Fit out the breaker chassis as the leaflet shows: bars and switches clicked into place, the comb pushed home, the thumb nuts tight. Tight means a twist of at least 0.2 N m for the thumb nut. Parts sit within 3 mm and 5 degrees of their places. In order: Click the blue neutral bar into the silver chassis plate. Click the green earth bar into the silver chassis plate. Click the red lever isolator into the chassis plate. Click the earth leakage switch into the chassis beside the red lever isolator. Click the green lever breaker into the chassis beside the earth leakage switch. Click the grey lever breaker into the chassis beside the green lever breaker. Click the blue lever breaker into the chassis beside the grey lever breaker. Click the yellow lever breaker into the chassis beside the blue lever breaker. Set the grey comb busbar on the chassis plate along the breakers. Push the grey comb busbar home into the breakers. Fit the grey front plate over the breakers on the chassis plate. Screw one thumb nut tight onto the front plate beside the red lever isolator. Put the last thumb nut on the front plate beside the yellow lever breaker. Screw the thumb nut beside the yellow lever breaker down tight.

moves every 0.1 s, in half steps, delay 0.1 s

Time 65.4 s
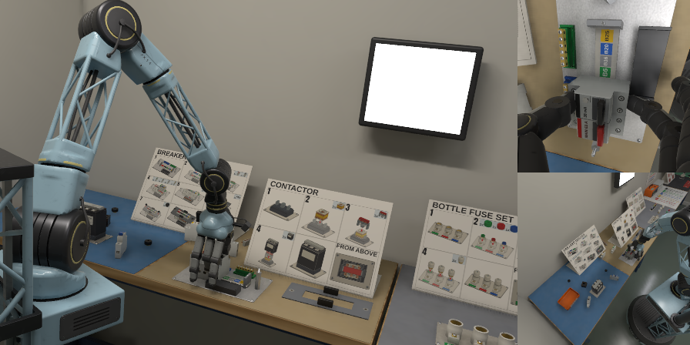C513 R484653602508597521464522409059t500456675i530594676m500539678r470595677e410496561

R501522502
R501524502
Rt500534490m500448478
R501522504m500447477
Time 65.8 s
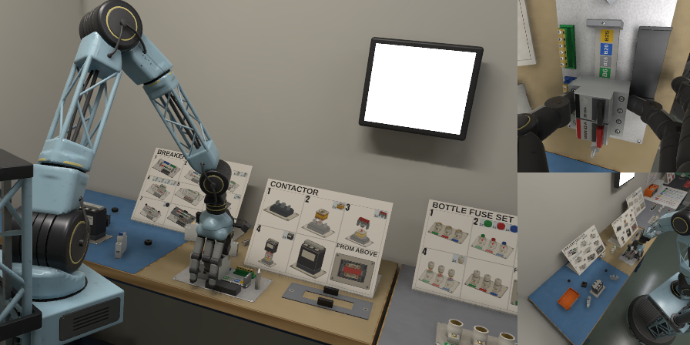C513 R484654602509597522464523410059t500456675i530594676m500538677r470595677e411496561

R501522504t500535490m500446477
hold
Rt500527494m500457485
R499512502t500509498m500484497
R499500502500502500500t500499500m500500501
R499498502m500501500
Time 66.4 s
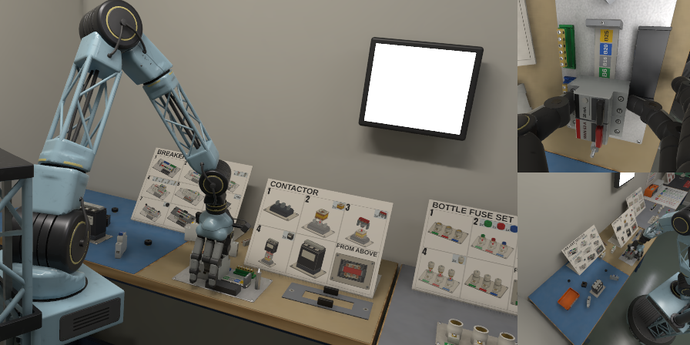C513 R484654602509597522464523410060t500456675i530594676m500538677r470595677e411496561

R500496500
R499492502t500500499m500500499
R500484500t500498500m500502500
R500468500t500493500i500510495m500507500r500510495
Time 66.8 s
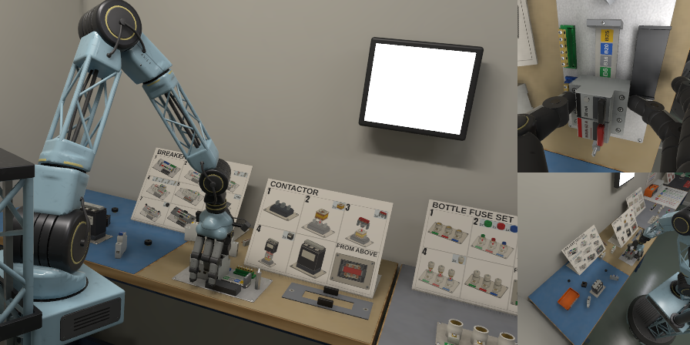C513 R484653603509597522463523410065t500454675i530594676m500542677r470595677e411495560

R499450502500498500500t500488501i500517491m500512501r500517491
R500436515502494494500t500492501i500517491m500510500r500521487
R500430531505490489500t500496501i500516490m500505500r500519487
R502436552507484483500t500500501i500515489
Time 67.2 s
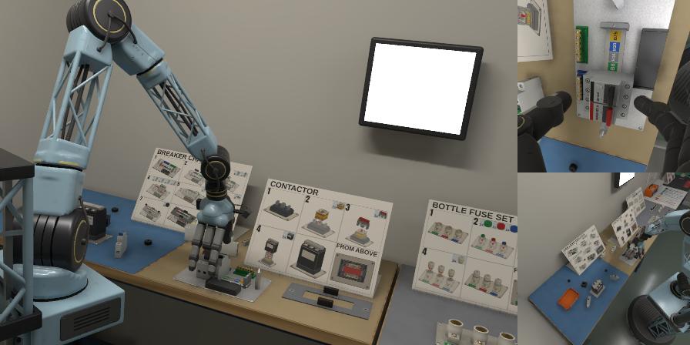C513 R484642604511597523466525409084t500445675i530610668m500552678r470612667e406492553

R504448563508482479500t500501500i500512491r500509493
R502468563507482481500r500505496
R501482550504478485500i500503497
R502492530495450480500i500501499
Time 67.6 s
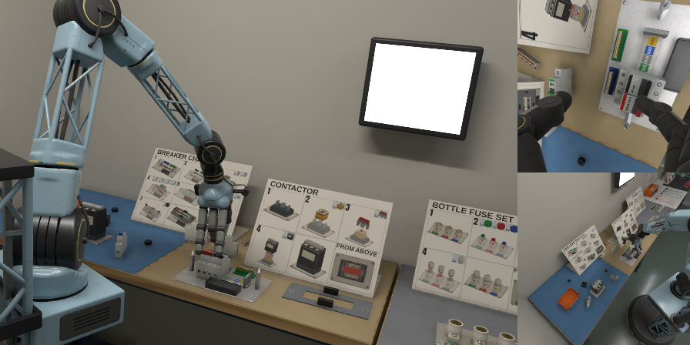C513 R484633615519594529480532408084t500445676i530624658m500552678r470623659e402489547

R501498511485420471500i500502498r500501499
R500500500480406468500i500504496
R501500498480406468500
R500500500480406468500
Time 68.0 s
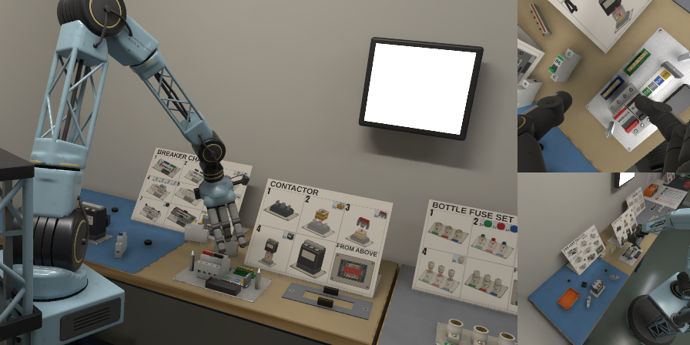C513 R485632619521593531539521410084t500446676i530622659m500552678r470624657e405488544

R501500498477406469500i500504496
R501500498477406469500
R500500500479406469500
R500500500479406469500
